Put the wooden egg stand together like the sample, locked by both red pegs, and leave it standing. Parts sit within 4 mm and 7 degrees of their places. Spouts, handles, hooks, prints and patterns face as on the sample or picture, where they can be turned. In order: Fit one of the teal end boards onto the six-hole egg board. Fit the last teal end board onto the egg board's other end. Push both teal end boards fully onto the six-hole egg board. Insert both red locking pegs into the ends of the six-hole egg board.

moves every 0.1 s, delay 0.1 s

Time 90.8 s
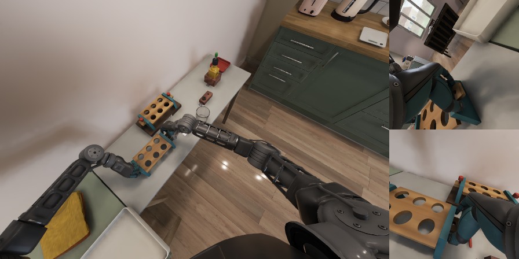C564 R459684322479594475423500564036t509513623i513584625m506544573r490541565e571634281 L422684275520595525423500563030t520483624i518421625m507456568r490459560e384606200

Li497496500r500500502
Li498496500m500500502r500500502
R497500495 L503500503i498496500m500500502
R499500498t506495501i503501500m500500501r500500501 L501500500t495507500i498494500m499500503r500501502
R502496501t506494501 L498496497t495508501i497493500m499500503r500501503
R504492505i502502500m500500501 L496492494i498494500m500500502
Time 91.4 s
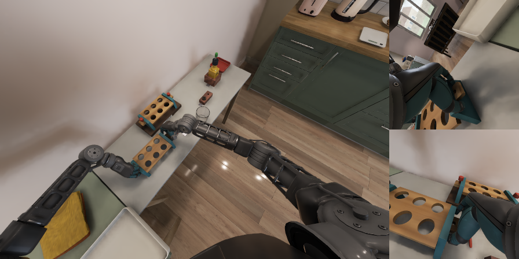C564 R459684322479594474423500564037t510512624i513584625m506544573r490541565e571634281 L422684275521594526422500563033t520486624i518420625m506456572r490459564e384606200

R504488506t504495500i501503500 L495489494t495505500i497496500
R504488506t502498500 L496489495t498502500
R503492503t500499500 L498493497i499500500
R501497501t500501500 L499497499
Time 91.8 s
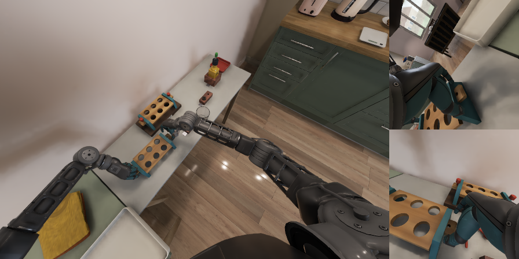C564 R461680324478594474423500564044t516507624i515586625m506544574r490541566e572633283 L420680273521594527422499563044t514493625i515413626m506456574r490460566e383604196

Rt499501500
Lt500499500
hold
hold
Rt500508500i500491500 L502499501499499500500t500494500i500508500
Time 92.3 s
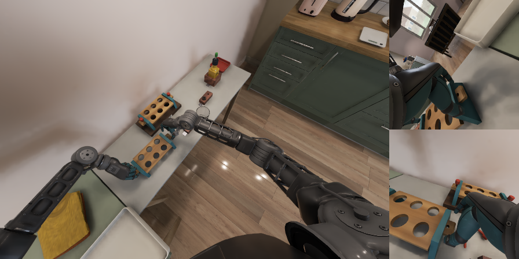C564 R461679325478594474423500563043t515507624i515586625m506544574r490541566e572632283 L420679273521594527422500563043t515493625i515413625m506456574r490460566e382603196

Rt500512500i500487500 L505497502499497500500t500490500i500511500
Rt500511500i500488500 L513492506497493499500t500490500i500511500
Rt500509500i500489500 L520487511495489499500t500491500i500512500
Rt500508500i500495500 L529481520493483499500t500491500i500506500e502498512
